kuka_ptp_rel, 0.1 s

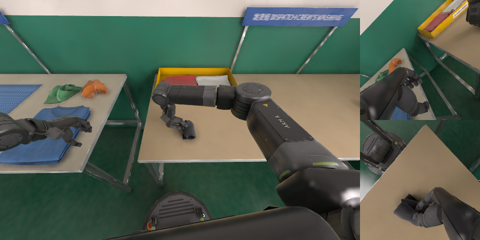R joints 84 11 -95 79 79 -96 -17, 455 -84 55, -7 -79 -62, 5 61 -79, 2, tips 16 34 126, 21 52 126, 7 51 126, -13 47 121, -28 48 109. L joints 37 88 -38 127 67 -55 33, 403 343 132, 0 0 -100, -98 21 0, 50, tips 15 -14 124, 21 -79 125, 4 -79 125, -13 -80 122, -27 -82 110. Torso joints 275. Base. Head -8 48. Camera 96 -8 560, 62 -9 -78, -14 -99 1

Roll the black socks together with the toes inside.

R: PTP_REL {A1 0.68, A2 1.75, A3 -0.09, A4 1.86, A5 0.97, A6 1.53, A7 0.34}
R: GRIP(0.0)
L: PTP_REL {A1 0.09, A2 0.01, A3 0.08, A4 0.07, A5 0.06, A6 -0.14, A7 0.03}
L: GRIP(50.1)
